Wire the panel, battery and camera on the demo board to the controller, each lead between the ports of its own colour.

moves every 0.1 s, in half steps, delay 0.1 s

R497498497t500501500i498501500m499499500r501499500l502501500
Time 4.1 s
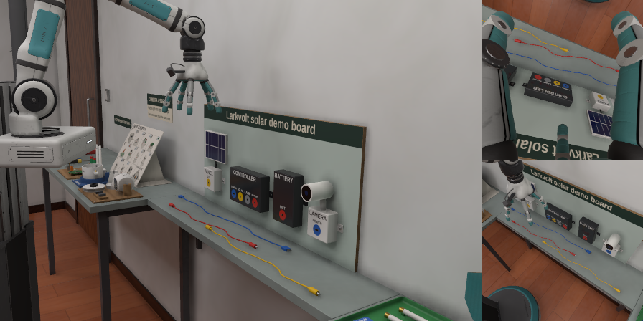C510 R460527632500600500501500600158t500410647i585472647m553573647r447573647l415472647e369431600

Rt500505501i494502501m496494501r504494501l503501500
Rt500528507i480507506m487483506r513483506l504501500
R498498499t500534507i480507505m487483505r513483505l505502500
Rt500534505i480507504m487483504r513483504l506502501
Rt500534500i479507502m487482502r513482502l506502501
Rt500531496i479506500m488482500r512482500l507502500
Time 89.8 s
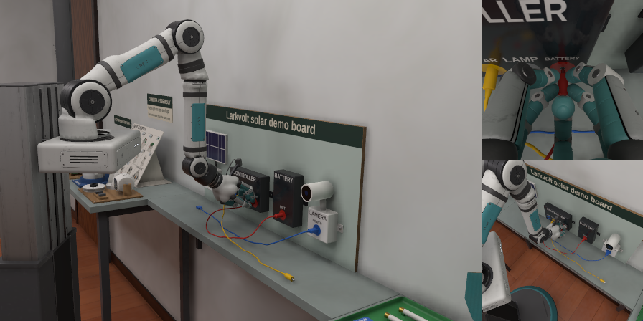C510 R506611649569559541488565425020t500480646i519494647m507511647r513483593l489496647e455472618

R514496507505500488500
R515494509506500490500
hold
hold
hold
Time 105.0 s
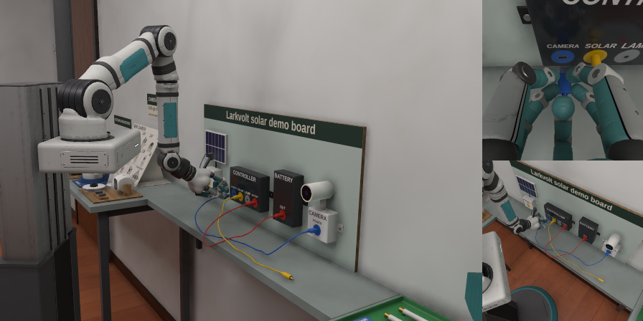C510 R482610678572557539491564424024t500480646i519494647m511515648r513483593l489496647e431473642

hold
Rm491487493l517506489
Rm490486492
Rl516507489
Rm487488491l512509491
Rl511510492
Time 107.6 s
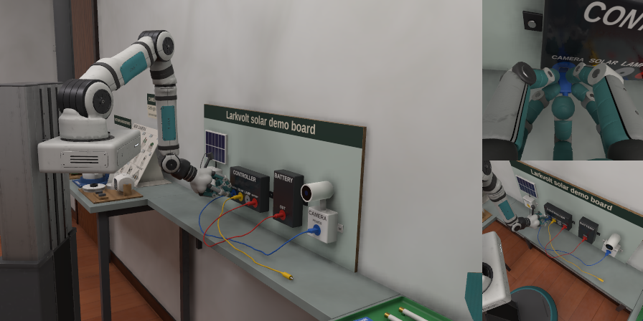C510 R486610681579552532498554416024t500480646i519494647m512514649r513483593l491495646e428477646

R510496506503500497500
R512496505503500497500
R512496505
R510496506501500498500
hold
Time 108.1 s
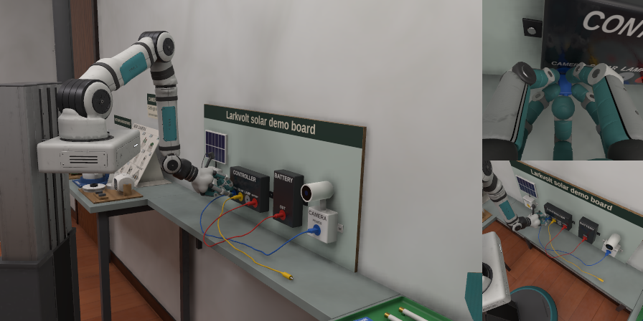C510 R487610681580551532499555417024t500480646i519494647m511516649r513483593l490496646e429478646

R507498502
hold
hold
R507498502
R509498504
hold
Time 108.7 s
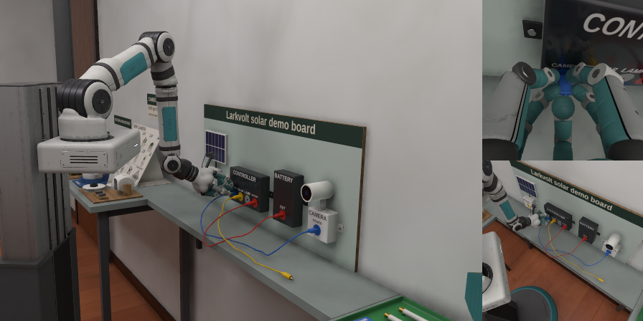C510 R487610682580550532499555417024t500480646i519494647m511516649r513483593l490496646e429478646

R509496504
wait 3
R506498500
R504500499
R501500498
R499500498
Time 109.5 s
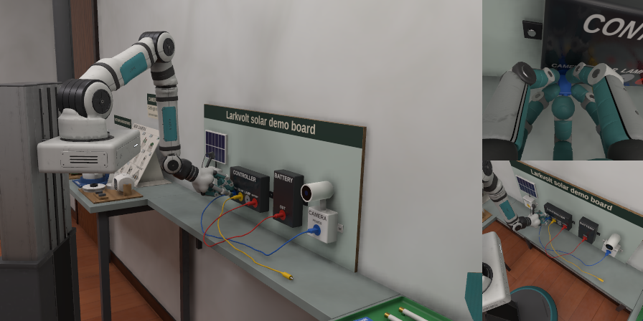C510 R487610682580550532499555417024t500480646i519494647m511515649r513483593l490496646e429478646

R499498498
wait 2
Rm500501498l496500499
Rm505507500l492497500
Rm505507500l492497500
Rm505507499l492497500
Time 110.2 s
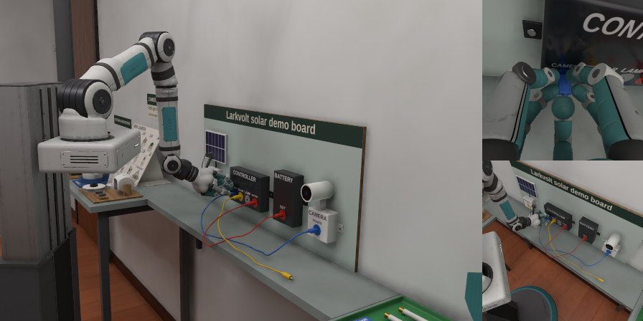C510 R487610682580550533499556417025t500480646i519494647m512517648r513483593l488495645e429478646

Rm499499498l493498500
Rm497496499l497500501
hold
Rm498496500l501501501
hold
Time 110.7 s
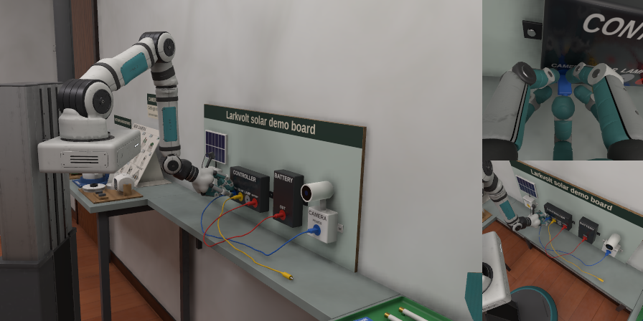C510 R487610682580550533499556417027t500480646i519494647m513519647r513483593l479493646e429478646

hold
R495494495
R489490490
R483480484500502500500
R481470476
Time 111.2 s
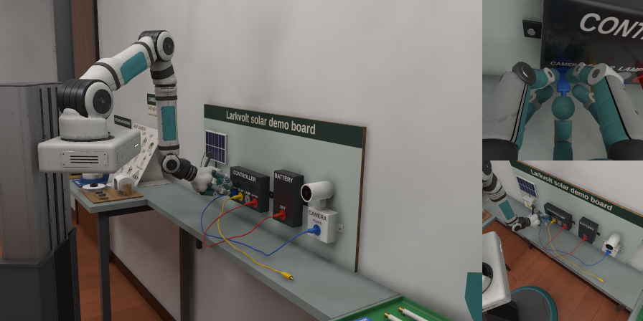C510 R486609680580550532499556417025t500480646i519494647m512516647r513483593l480493646e429477646

R486460462502506499500
R496456447502512501500
R513456430503516503500
R525462417503520503500
R533474406503524503500
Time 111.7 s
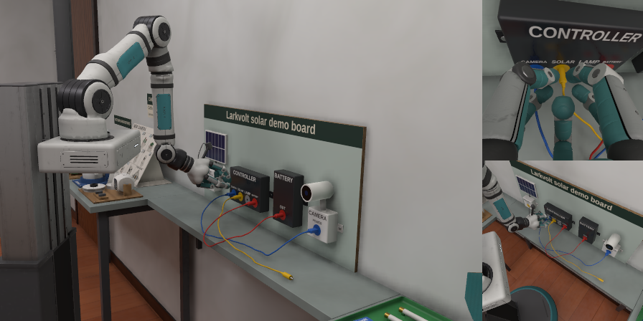C510 R486598667582551525490557419025t500480646i519494647m512516647r513483593l480493646e427466640

R534484402503526503500
R533492400505526503500
R533496400505526503500
R535500398505526503500
R535498398504526501500
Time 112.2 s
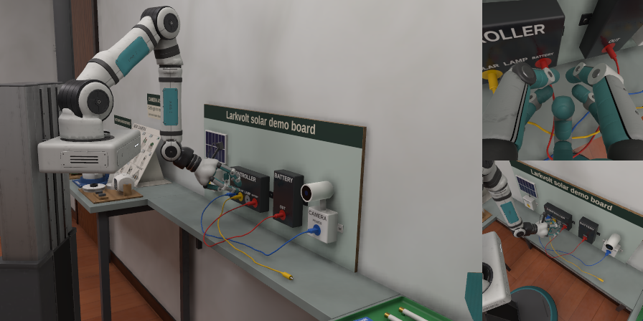C510 R496595639584553508469560426025t500480646i519494647m512516647r513483593l480493646e435461628

R535498398504526501500
R535498400504526501500
R533498400505526503500
R533498400505526503500
R533498398504526501500
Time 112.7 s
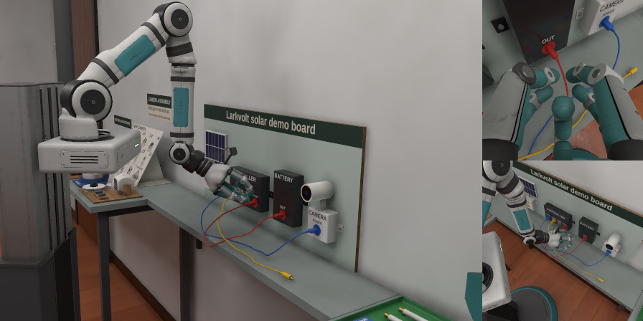C510 R506595611583555490451562439025t500480646i519494647m512516647r513483593l480493646e446459615

R533498398504526501500
R533498400504526501500
R535500400504526501500
R534506402504526501500
R531514407504524501500
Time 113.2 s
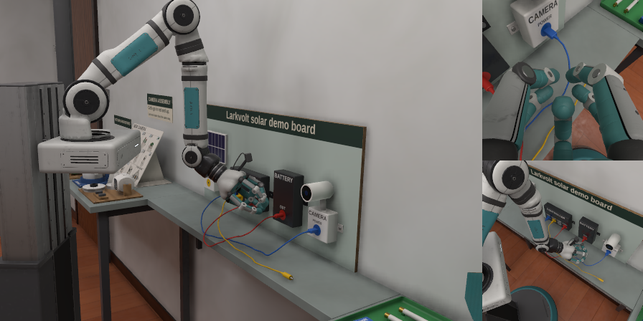C510 R516596583578557473437564455025t500480646i519494647m512516647r513483593l480493646e454459598

R527532416504522499500
R524550425504520499500
R520570441504516499500
R514582453504512499500
R509584464502508499500
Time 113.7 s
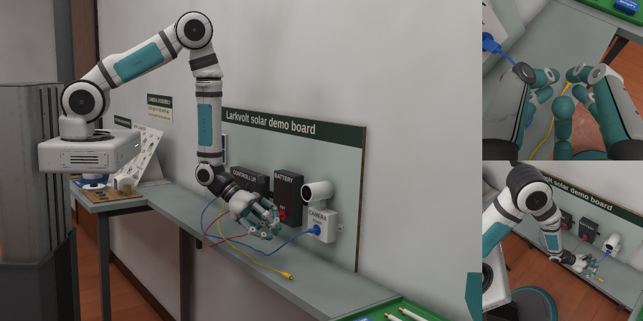C510 R523610563572558462431565470025t500480646i519494647m512516647r513483593l480493646e465469586

R507574473500506500500
R503552481500504500500
R501532487502502499500
R498514494
hold
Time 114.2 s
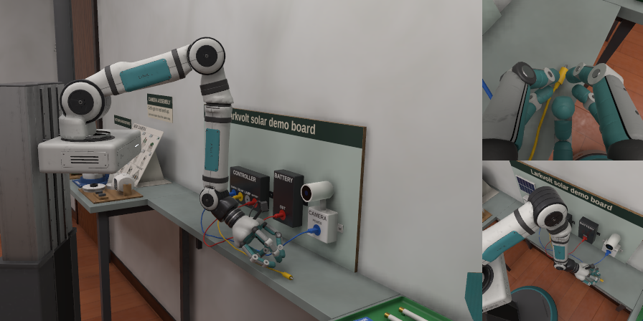C510 R524625557570559459429566474025t500480646i519494647m512516647r513483593l480493646e474486583

hold
hold
R503502497
R509508496500502500500
R517516493
R523522492
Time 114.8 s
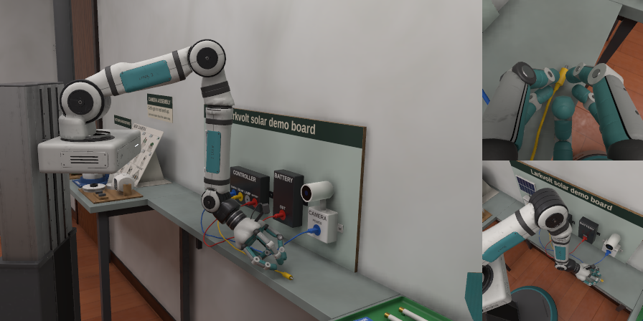C510 R526627557569559459429566474025t500480646i519494647m512516647r513483593l480493646e475488582

R522522490500500500500
R516520490
R509514494
R505510495
R501506496
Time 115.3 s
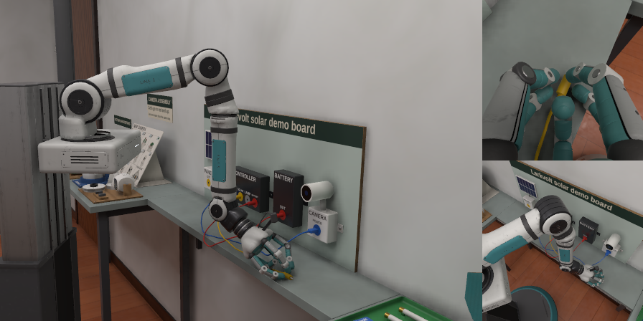C510 R531633555569559458429565474025t500480646i519494647m512516647r513483593l480493646e477494581

R499504498
Rm499501500l500501501
Rm498502500l500502502
Rm497504500l499503502
Rm496505500l498504502
Rm491495499l507506499
Rm491492498l511507496
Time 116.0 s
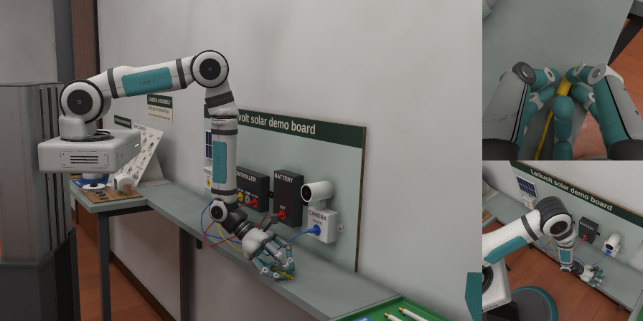C510 R531633555570559458429566474025t500480646i519494647m512516646r513483593l483493647e477495580

Rm493493498
Rm497500500l504505498
Rm496501499l503506498
hold
Rm496501499l502505498
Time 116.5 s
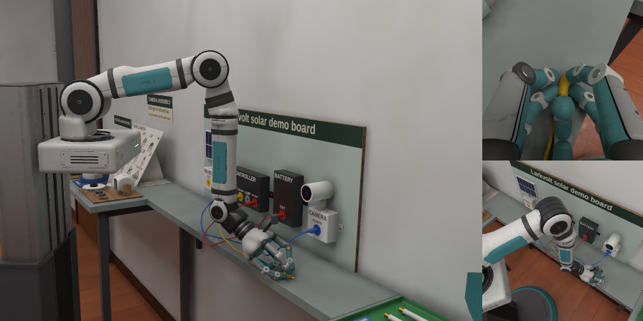C510 R531633555569559458429565474021t500480646i519494647m509512647r513483593l488496647e477495580

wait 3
Rm491488493l516504490
hold
hold
Rm489491493l512506493
Rl510507493
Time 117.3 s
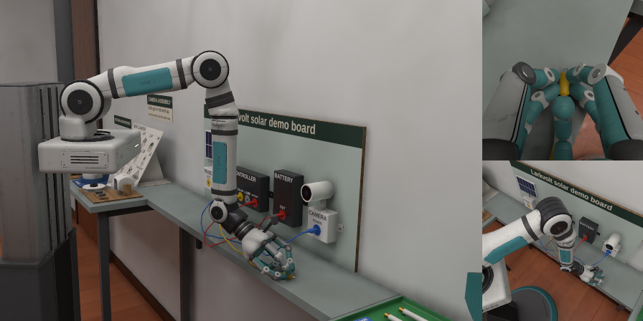C510 R531634555569559458429565474021t500480646i519494647m511510647r513483593l491495645e477495580

hold
hold
hold
hold
R499494498
R498490499
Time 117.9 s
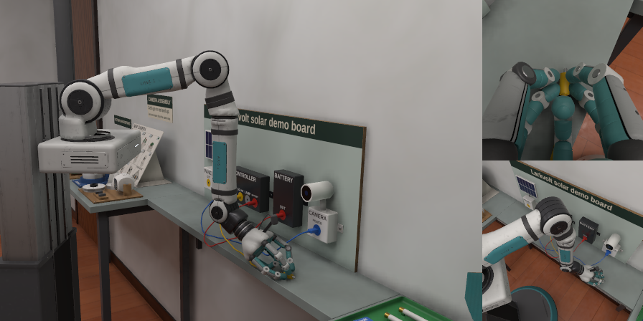C510 R531633555569559458429565474021t500480646i519494647m511510647r513483593l491496645e477495580

R494478500
R491464504500498500500
R482446511500496500500
R474432517500496500500
R466424530500496500500
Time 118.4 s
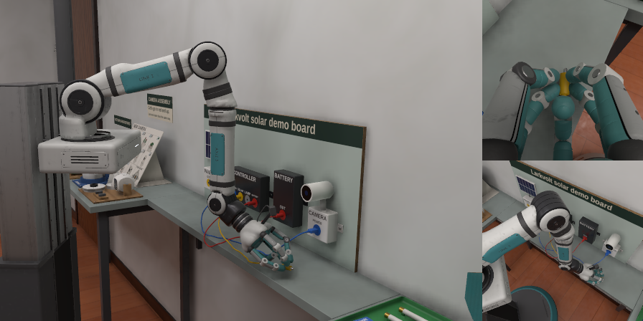C510 R529626556570559459429565473021t500480646i519494647m511510647r513483593l491496645e475487581

R462420543500494500500
R459420554500494500500
R457424563500496500500
R453430572500496500500
R448438578500494500500
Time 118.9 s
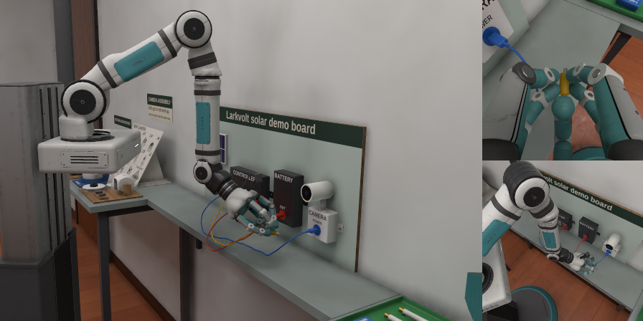C510 R519605570572559463431565470021t500480646i519494647m511510647r513483593l491496645e463467590

R445444583500494500500
R445450587500492500500
R443458590500492500500
R443466590501492502500
R442476594501490502500
